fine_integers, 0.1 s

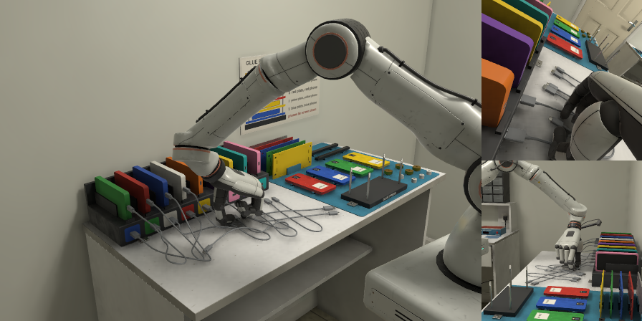R 653 154 -2, 9 -5 -99, -7 -100 4, 7, tips 25 46 154, 25 87 157, 9 62 105, -14 57 94, -31 56 85. Base. Camera -288 748 572, 79 -51 -34, -55 -84 -2
65302,15430,-186,30916,-1101,1469,727,2476,4600,15445,2488,8712,15699,875,6201,10546,-1386,5728,9404,-3051,5552,8493,0,0,0

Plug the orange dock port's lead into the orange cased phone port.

65268,15424,-253,30914,-1096,1465,623,2363,4703,15494,2487,8710,15599,862,6197,10554,-1440,5730,9384,-2980,5555,8476,9,-1,1
